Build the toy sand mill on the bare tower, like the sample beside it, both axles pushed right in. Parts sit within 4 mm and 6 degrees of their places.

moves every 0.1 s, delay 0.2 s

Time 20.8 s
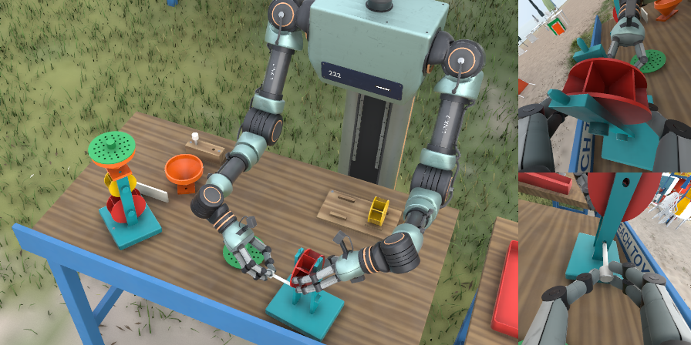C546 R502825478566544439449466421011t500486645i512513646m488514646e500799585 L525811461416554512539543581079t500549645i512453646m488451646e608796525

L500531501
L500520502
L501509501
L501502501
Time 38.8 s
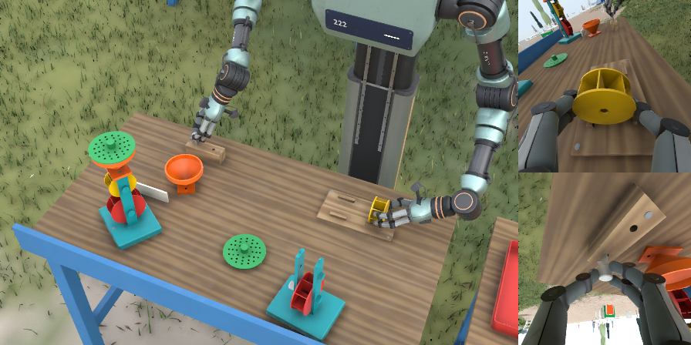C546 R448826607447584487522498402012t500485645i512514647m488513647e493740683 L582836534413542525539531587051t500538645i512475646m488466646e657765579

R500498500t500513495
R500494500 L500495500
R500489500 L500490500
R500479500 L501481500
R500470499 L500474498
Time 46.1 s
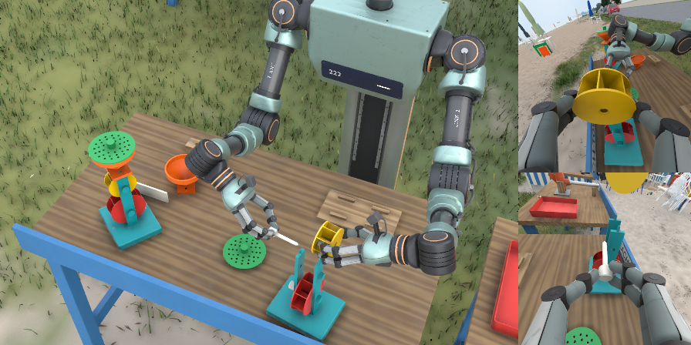C546 R503794484568550446447483417011t500485645i512514647m488513646e497794581 L534770457417538540552526582051t500538645i512475646m488466646e609774504

R496514491 L487511510
R497510493 L490509508
R499507496 L494505506
R500503499 L497501504499499500500
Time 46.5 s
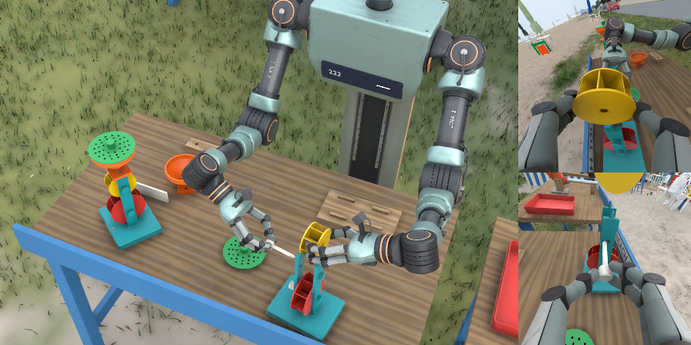C546 R501801480568550446447483417011t500485645i512514647m488513646e496793579 L528775461417540540552526581051t500538645i512475646m488466646e606777508

hold
hold
hold
L501501500
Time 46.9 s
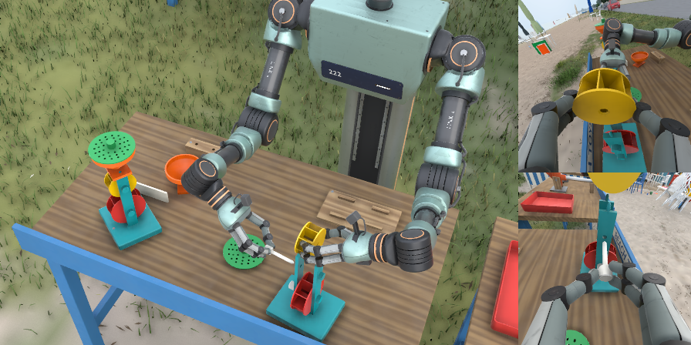C546 R501802479568550446447483417011t500485645i512514647m488513646e496793579 L527776462417540539551527582051t500538645i512475646m488466646e605778508

R501499501500499499500 L501503500
R502498500499499499500 L501507501500500499500
R502498499 L501512501
R502498499 L500516501
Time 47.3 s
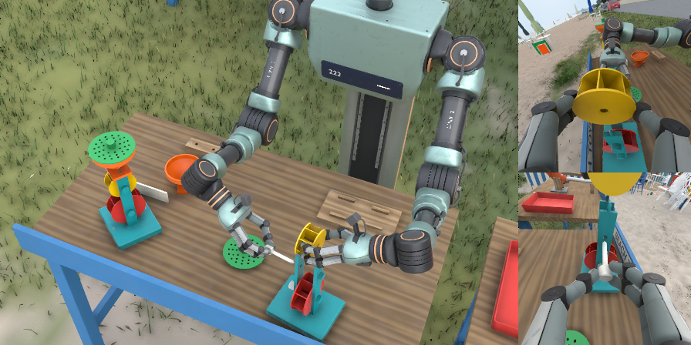C546 R501802479569549447447483417011t500485645i512514647m488513646e496793579 L527778462417541539551526582051t500538645i512475646m488466646e606779509

R502499500 L500521501
R502499500 L500529502
R502499500 L501535502
L501537501
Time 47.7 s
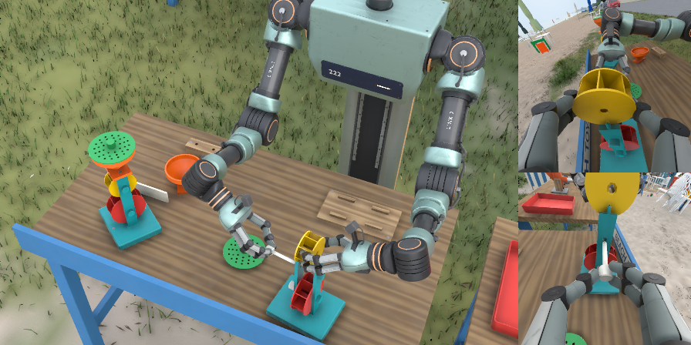C546 R502802478569549446447483417011t500485645i512514647m488513646e497793579 L527787462417541539552526582051t500538645i512475646m488466646e606781510

L501535501
L500528502500499500500
L500517502
L500507501
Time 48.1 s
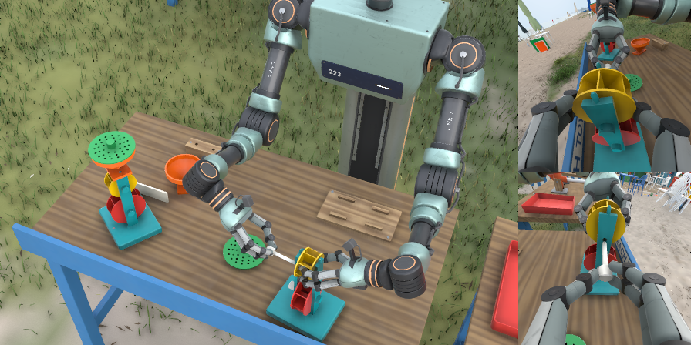C546 R502802478569549446447483417011t500485645i512514647m488513646e497792578 L527802462417541539551526582051t500538645i512475646m488466646e606783512

hold
hold
hold
hold
hold
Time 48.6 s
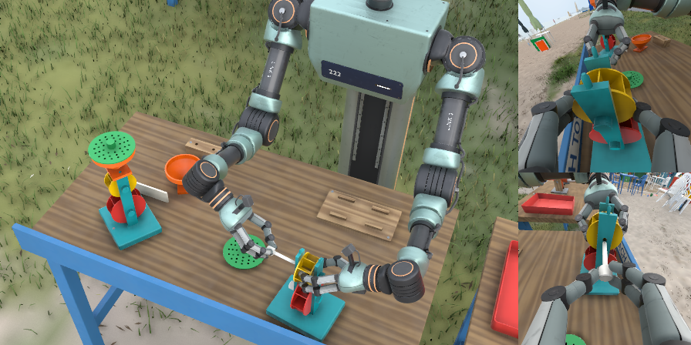C546 R502802478569549446447483417011t500485645i512514647m488513646e497792578 L527804462417541539551526582051t500538645i512475646m488466646e606784513

hold
L501498501
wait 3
R501499501
R502499500
R504499499
R506498498 L500498502500501500500
R507498497
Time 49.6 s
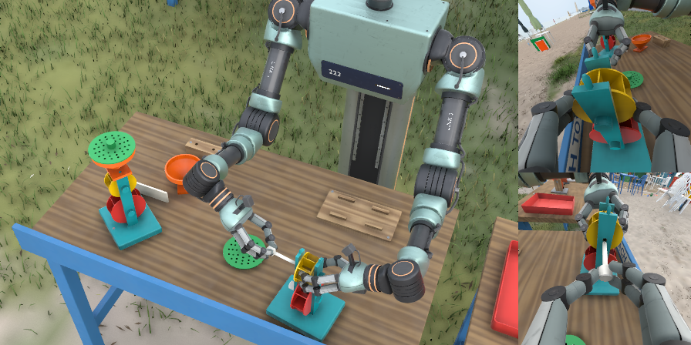C546 R503802478569549446447483417011t500485645i512514647m488513646e498792578 L527803462417541538551526582051t500538645i512475646m488466646e607784513

R509498496
R510499495
R512499494
R513499493
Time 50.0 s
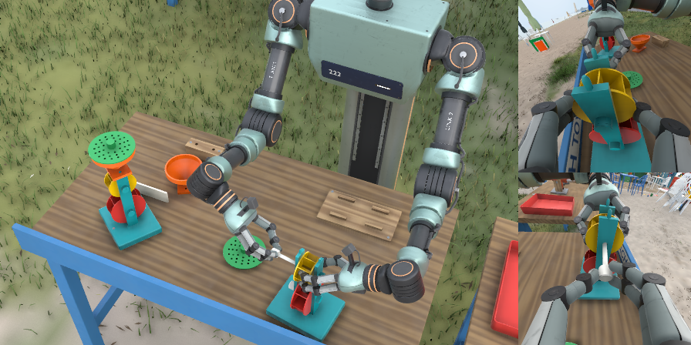C546 R506802476569549447447483417011t500485645i512514647m488513646e500792577 L527803462418541539552526582051t500538645i512475646m488466646e606783512

R514499493
R512499494
R511499495
R509499496
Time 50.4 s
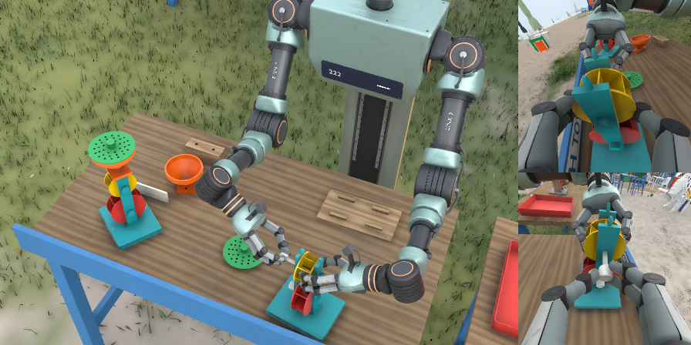C546 R511802472569549447447483417011t500485645i512514647m488513646e504791574 L527803462418541539552526582051t500538645i512475646m488466646e606783512

R508499496
R506499497
R504499499
hold
